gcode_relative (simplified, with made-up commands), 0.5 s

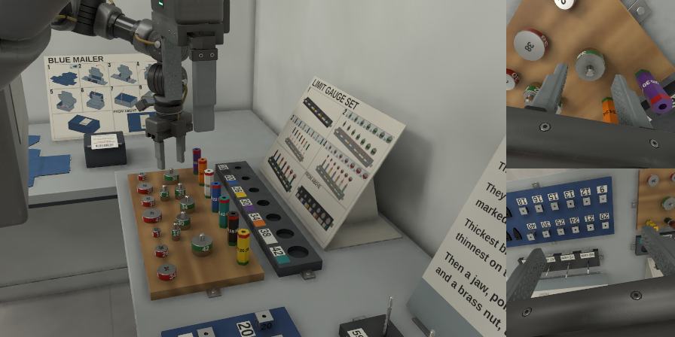R 311 -155 386, 0 0 -100, 0 100 0, 110. L 428 427 60, 0 0 -100, 91 42 0, 52. Base. Camera 172 -653 540, 37 83 -41, 92 -40 3

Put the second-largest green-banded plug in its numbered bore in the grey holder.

T2 G91 G1 X0.1 Y-1.3 Z-28.5 A-0.5 B-0.2 C-0.5 S51.6
